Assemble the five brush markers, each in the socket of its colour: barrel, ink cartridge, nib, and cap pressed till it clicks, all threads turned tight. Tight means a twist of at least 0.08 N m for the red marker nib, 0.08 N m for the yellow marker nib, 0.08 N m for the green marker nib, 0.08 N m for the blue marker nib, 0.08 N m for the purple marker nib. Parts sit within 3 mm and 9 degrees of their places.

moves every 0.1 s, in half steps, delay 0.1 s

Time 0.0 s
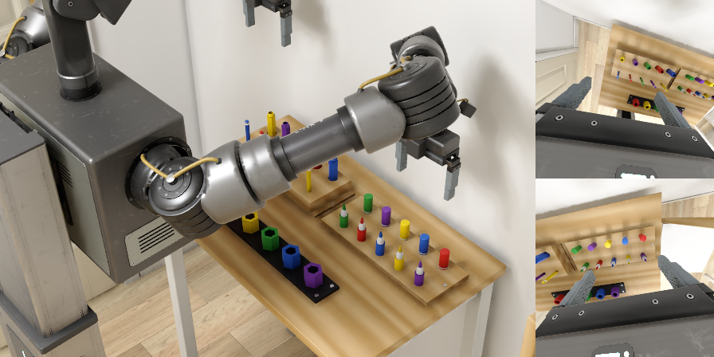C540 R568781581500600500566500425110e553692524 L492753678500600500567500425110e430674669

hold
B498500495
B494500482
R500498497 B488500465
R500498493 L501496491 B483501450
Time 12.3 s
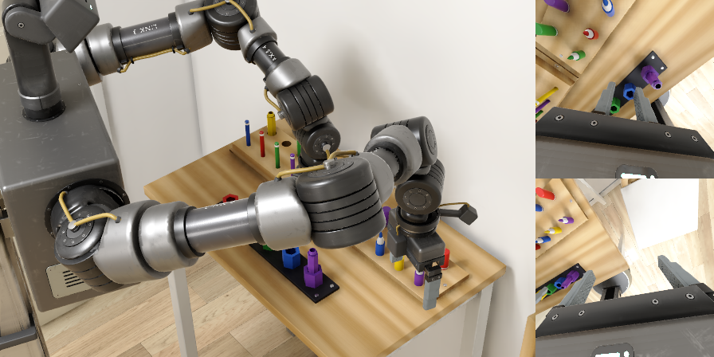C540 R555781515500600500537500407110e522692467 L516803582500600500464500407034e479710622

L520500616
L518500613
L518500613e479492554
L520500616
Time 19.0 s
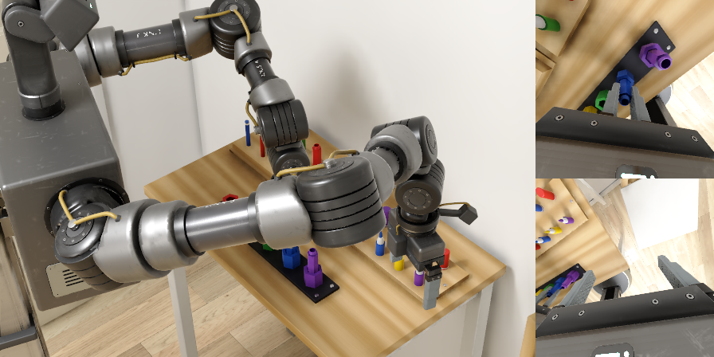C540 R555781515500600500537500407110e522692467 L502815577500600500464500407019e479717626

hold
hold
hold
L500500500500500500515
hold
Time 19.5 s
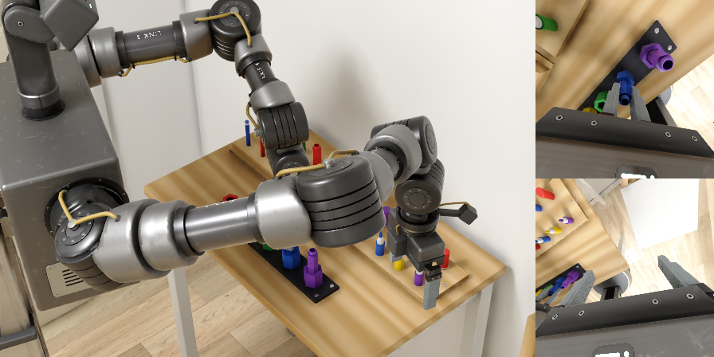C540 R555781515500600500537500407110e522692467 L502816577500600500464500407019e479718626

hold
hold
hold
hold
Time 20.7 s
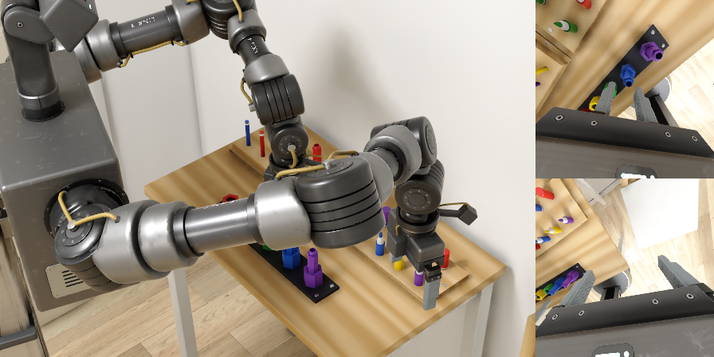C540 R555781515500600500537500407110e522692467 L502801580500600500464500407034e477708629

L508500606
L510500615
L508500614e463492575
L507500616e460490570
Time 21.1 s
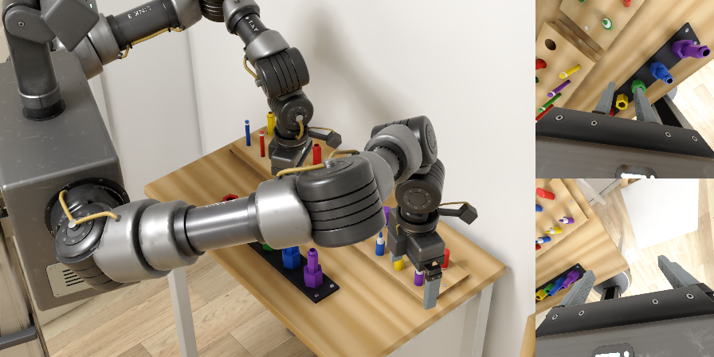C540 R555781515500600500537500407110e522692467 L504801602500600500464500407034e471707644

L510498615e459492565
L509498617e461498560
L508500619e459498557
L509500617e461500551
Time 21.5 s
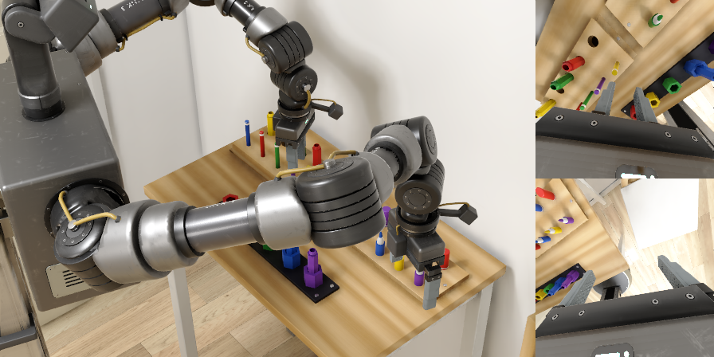C540 R555781515500600500537500407110e522692467 L506801626500600500464500407034e463705658

L508500614e465500542
L508500614e469500535
L509504602
L508514583
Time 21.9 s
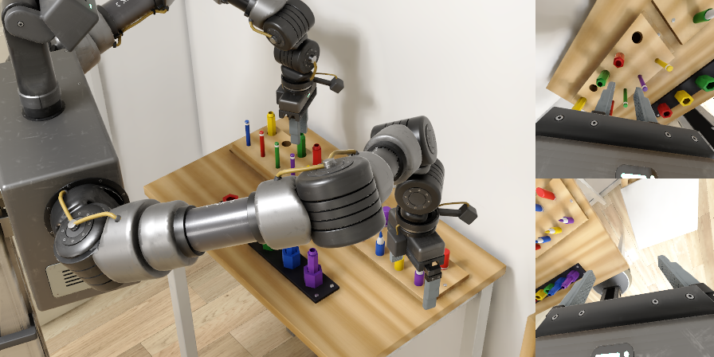C540 R555781515500600500537500407110e522692467 L508801650500600500464499407034e455705667

L504524553
L501524525
L500518506
hold
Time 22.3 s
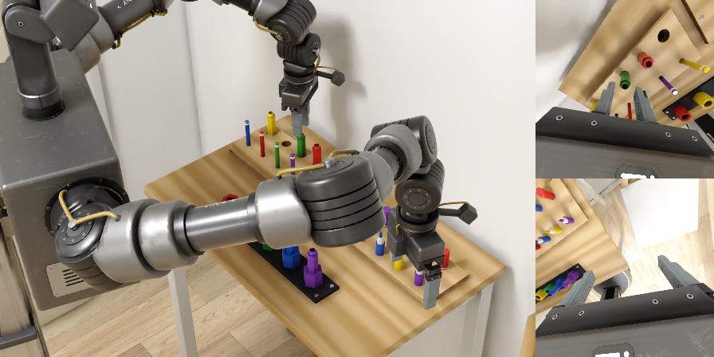C540 R555781515500600500537500407110e522692467 L509805659500600500464499407034e454709670

hold
hold
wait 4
L498508499
L498518499
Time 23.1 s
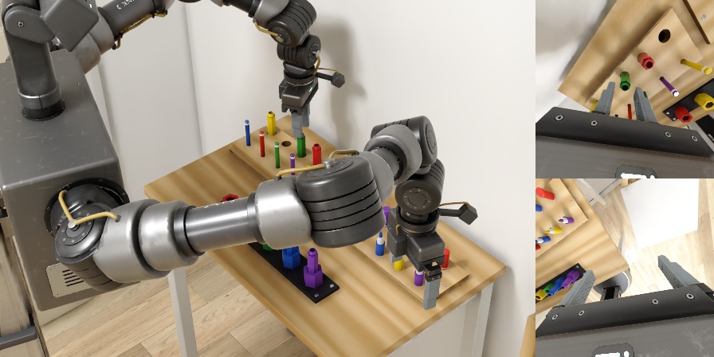C540 R555781515500600500537500407110e522692467 L509806659500600500464500407034e454709670

L498538499
L498550499
L500544500
L500526500
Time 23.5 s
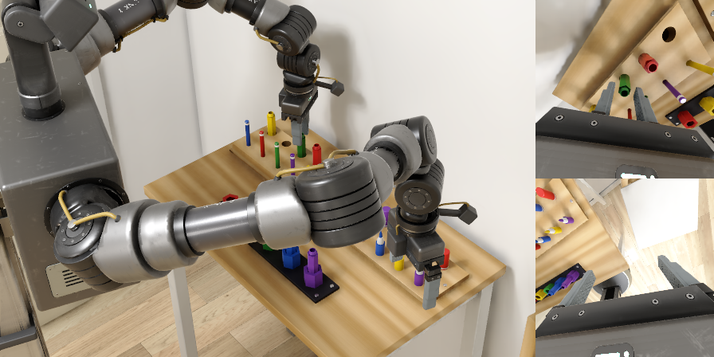C540 R555781515500600500537500407110e522692467 L508812659500600500464500407034e455714670

L501512498
hold
hold
L500498500501500498479
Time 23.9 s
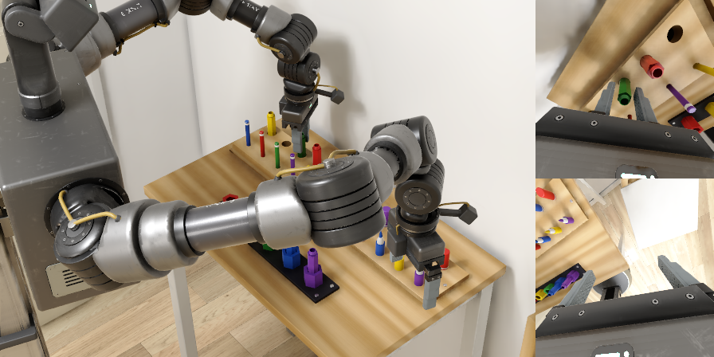C540 R555781515500600500537500407110e522692467 L508816659500600500464500407034e455717670

hold
hold
hold
hold
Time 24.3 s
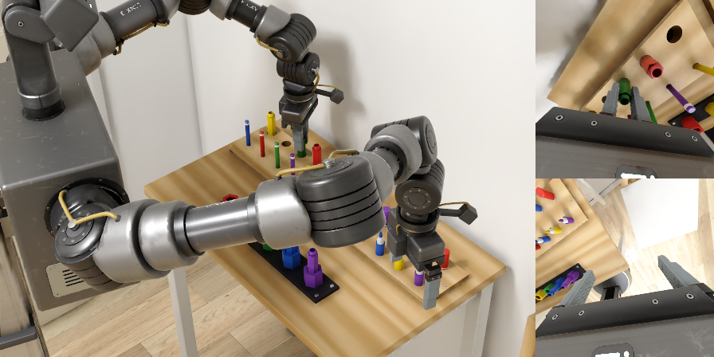C540 R555781515500600500537500407110e522692467 L508816659501600500464500407019e455717670

hold
L499498502500500500493
L500490500500500500504
L500474500
L499442498e494458498
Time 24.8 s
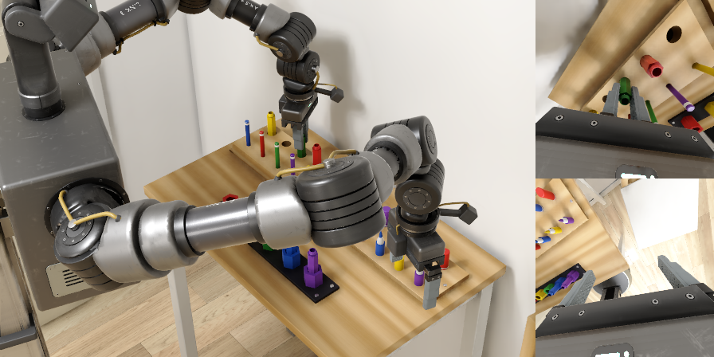C540 R555781515500600500537500407110e522692467 L509815659501600500464500407019e455716670

L497412495e488434497
L492394477
L488396455
L481420426
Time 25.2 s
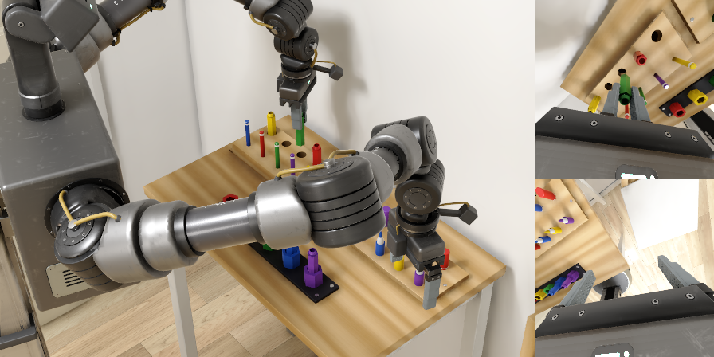C540 R555781515500600500537500407110e522692467 L508797656501600500464501407019e452705670

L475450402
L470478390
L472494386e523488469
L471500388e529492462
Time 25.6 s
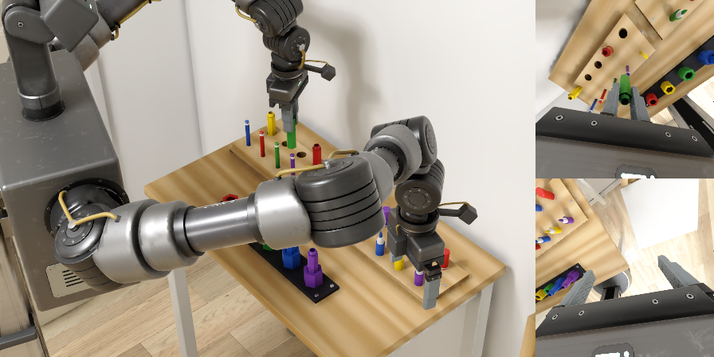C540 R555781515500600500537500407110e522692467 L503788636501600501464501407019e452697667

L471500388e533494457
L471502388e536496452
L471508388
L472526391
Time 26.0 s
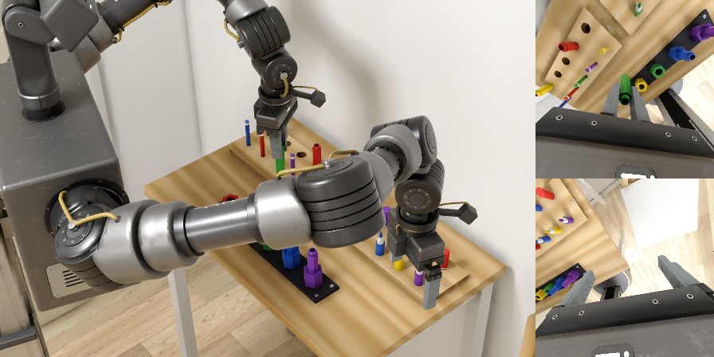C540 R555781515500600500537500407110e522692467 L497788613501600501464501407019e459695658

L475546397
L478568415
L484576437
L489560464
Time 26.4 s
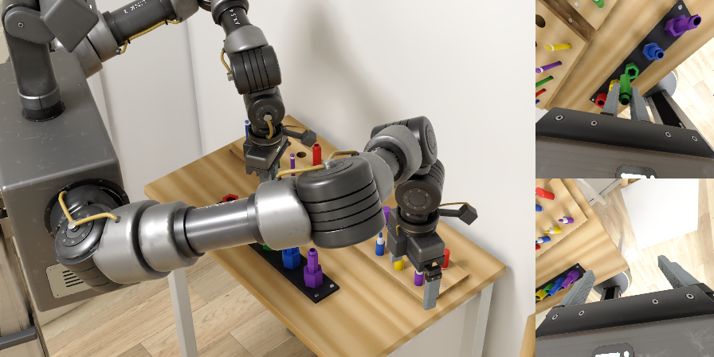C540 R555781515500600500537500407110e522692467 L492799594500600501464501407019e469702646

L496532486
hold
L499502502
hold
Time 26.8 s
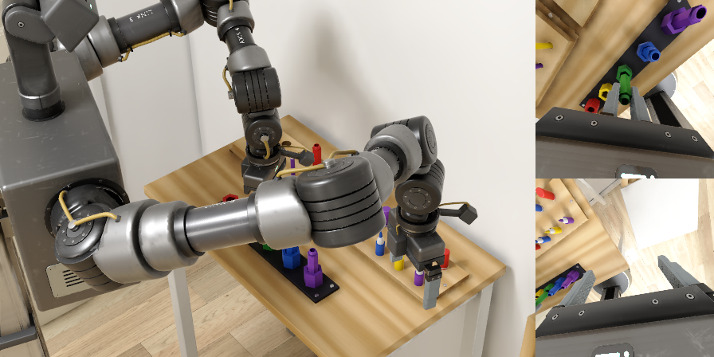C540 R555781515500600500537500407110e522692467 L491805591500600500464500407019e472709642

hold
hold
L500500500
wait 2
L500502500
L502506501500502500500
L502514501e502506499
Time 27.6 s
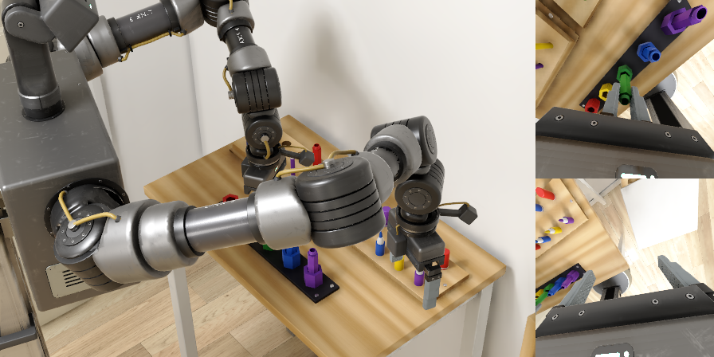C540 R555781515500600500537500407110e522692467 L491805591500600500464500407019e472709642

L500522500e504508495
L498534499
L500544500
L500540500
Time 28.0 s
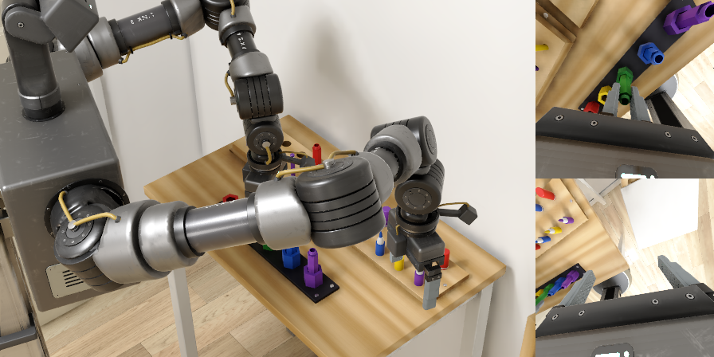C540 R555781515500600500537500407110e522692467 L491810591500600500463500407019e473711641

L500528500
hold
hold
hold
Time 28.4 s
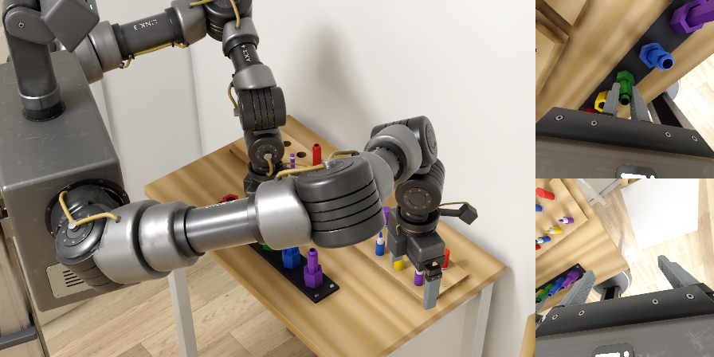C540 R555781515500600500537500407110e522692467 L491816591500600500463500407019e474716641

L500502500500500500515
hold
hold
hold
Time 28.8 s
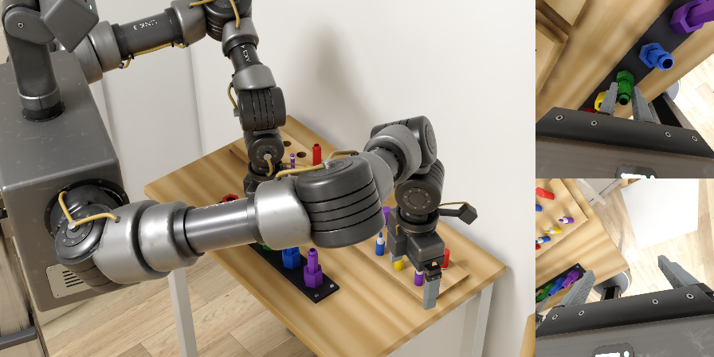C540 R555781515500600500537500407110e522692467 L491816591500600500463501407032e474716641

hold
hold
L498492499
L498482499
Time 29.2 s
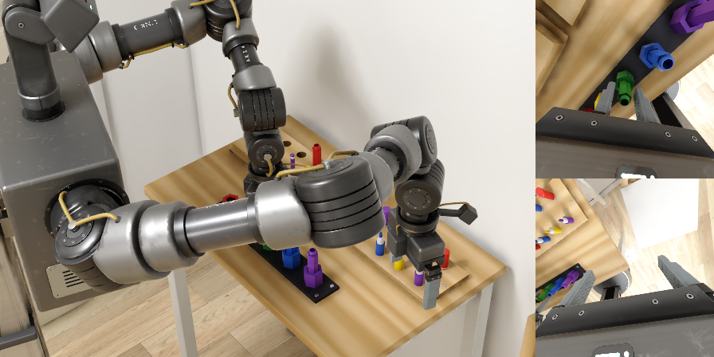C540 R555781515500600500537500407110e522692467 L491816591500600500463501407034e474716641

L500460500
L500434500
L499428510
L499446527
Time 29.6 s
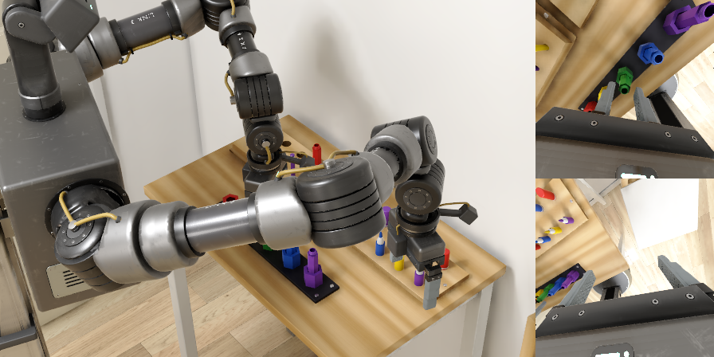C540 R555781515500600500537500407110e522692467 L491806591501600500463501407034e473711641

L500472554e473472544
L501490585499500502500e463486565
L502498606e453494578
L499502614e446498581
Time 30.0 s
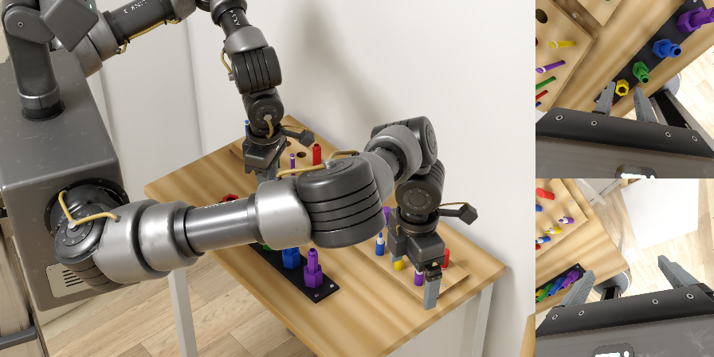C540 R555781515500600500537500407110e522692467 L491801604500600500463500407034e467704650

L499500616e444498574
L499500616e441498571
L499500616e440500566
L501500616e442500559
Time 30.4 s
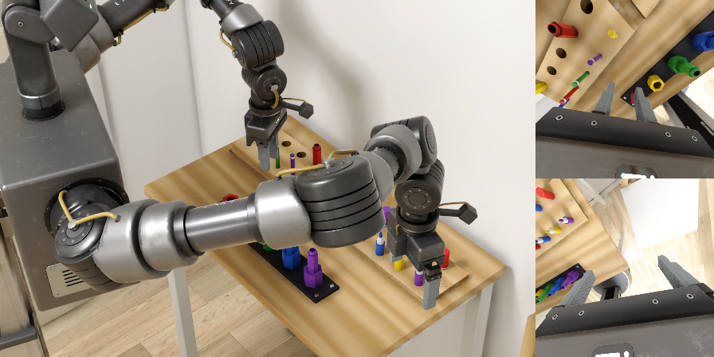C540 R555781515500600500537500407110e522692467 L491801628500600500463500407034e456704666

L501500616e444498551
L500500618
L499498616
L499498616
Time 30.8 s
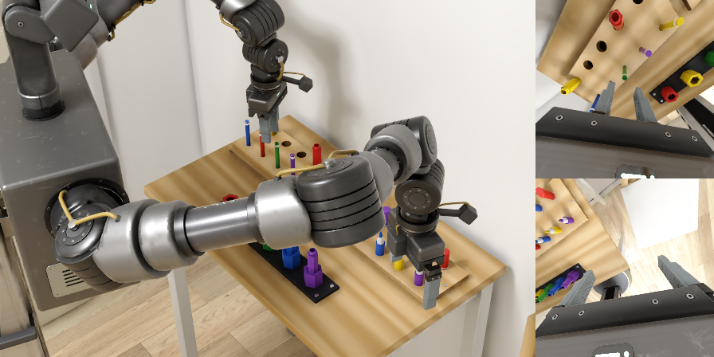C540 R555781515500600500537500407110e522692467 L491801652500600500463500407034e444704677

L500500612
L500502610
L499510591
L499526562e490528512
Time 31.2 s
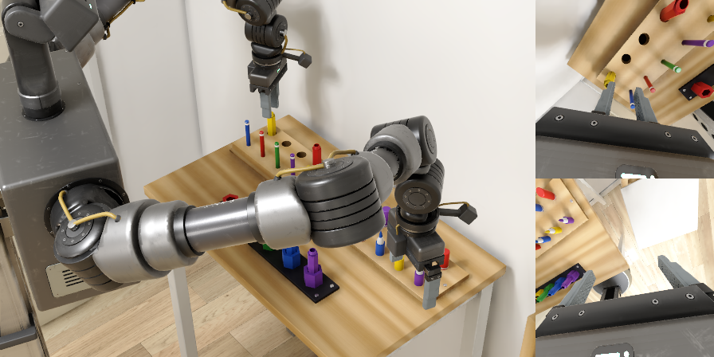C540 R555781515500600500537500407110e522692467 L491801675500600500463499407034e436706683

L502530532
L501520511
L501506502
hold
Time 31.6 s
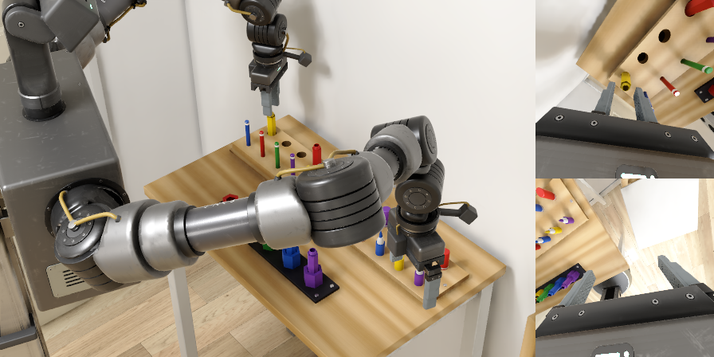C540 R555781515500600500537500407110e522692467 L491806681500600500463500407034e435711685

hold
hold
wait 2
L499508498
L497518497
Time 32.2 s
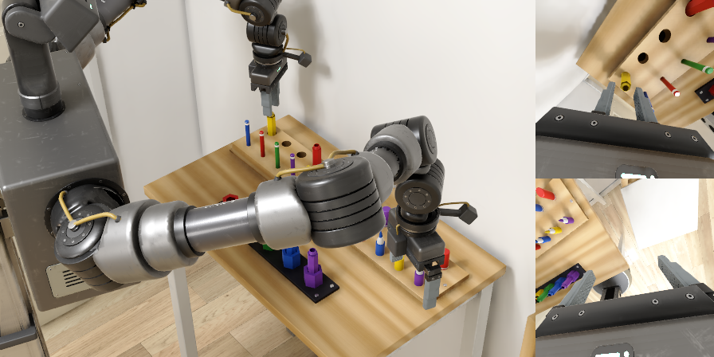C540 R555781515500600500537500407110e522692467 L491806681500600500463500407034e435711685

L496536499
L498548499
L500544500
L500526500
